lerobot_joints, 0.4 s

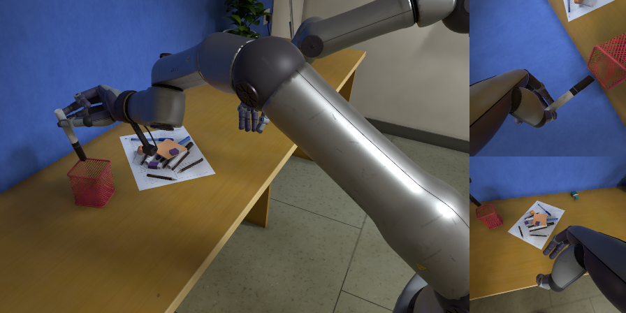R joints -32 51 77 -16 34 56, 590 108 172, -27 48 -83, 94 -5 -33, 45, tips 16 21 136, 25 82 138, 5 82 138, -15 83 134. L joints 7 47 67 44 -29 -139, 760 487 226, 45 86 -24, -89 46 0, 11, tips 17 -35 137, 24 -64 138, 6 -62 137, -11 -28 71. Camera -34 653 611, 66 -52 -54, -61 -80 3
{"right_j1.pos": -31.7, "right_j2.pos": 51.0, "right_j3.pos": 77.0, "right_j4.pos": -15.9, "right_j5.pos": 34.0, "right_j6.pos": 56.4, "right_grip.pos": 42, "right_thumb_x.pos": 16.4, "right_thumb_y.pos": 20.8, "right_thumb_z.pos": 136.5, "right_index_x.pos": 25.2, "right_index_y.pos": 81.7, "right_index_z.pos": 138.3, "right_middle_x.pos": 5.5, "right_middle_y.pos": 82.2, "right_middle_z.pos": 138.0, "right_ring_x.pos": -14.6, "right_ring_y.pos": 82.7, "right_ring_z.pos": 134.2, "left_j1.pos": 7.2, "left_j2.pos": 46.6, "left_j3.pos": 67.3, "left_j4.pos": 44.2, "left_j5.pos": -28.9, "left_j6.pos": -139.4, "left_grip.pos": 10, "left_thumb_x.pos": 17.1, "left_thumb_y.pos": -35.4, "left_thumb_z.pos": 137.4, "left_index_x.pos": 23.5, "left_index_y.pos": -63.5, "left_index_z.pos": 137.8, "left_middle_x.pos": 5.5, "left_middle_y.pos": -61.7, "left_middle_z.pos": 137.2, "left_ring_x.pos": -11.0, "left_ring_y.pos": -28.0, "left_ring_z.pos": 70.6}

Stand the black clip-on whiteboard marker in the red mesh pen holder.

{"right_j1.pos": -31.3, "right_j2.pos": 49.1, "right_j3.pos": 78.2, "right_j4.pos": -16.4, "right_j5.pos": 35.9, "right_j6.pos": 55.9, "right_grip.pos": 43, "right_thumb_x.pos": 16.2, "right_thumb_y.pos": 19.9, "right_thumb_z.pos": 137.0, "right_index_x.pos": 25.1, "right_index_y.pos": 81.6, "right_index_z.pos": 138.3, "right_middle_x.pos": 5.5, "right_middle_y.pos": 82.4, "right_middle_z.pos": 138.1, "right_ring_x.pos": -14.9, "right_ring_y.pos": 82.8, "right_ring_z.pos": 134.3, "left_j1.pos": 7.3, "left_j2.pos": 47.0, "left_j3.pos": 67.4, "left_j4.pos": 43.9, "left_j5.pos": -29.2, "left_j6.pos": -139.4, "left_grip.pos": 0, "left_thumb_x.pos": 20.1, "left_thumb_y.pos": -63.5, "left_thumb_z.pos": 127.2, "left_index_x.pos": 22.5, "left_index_y.pos": -46.8, "left_index_z.pos": 130.7, "left_middle_x.pos": 5.5, "left_middle_y.pos": -52.0, "left_middle_z.pos": 132.0, "left_ring_x.pos": -10.9, "left_ring_y.pos": -28.0, "left_ring_z.pos": 70.5}
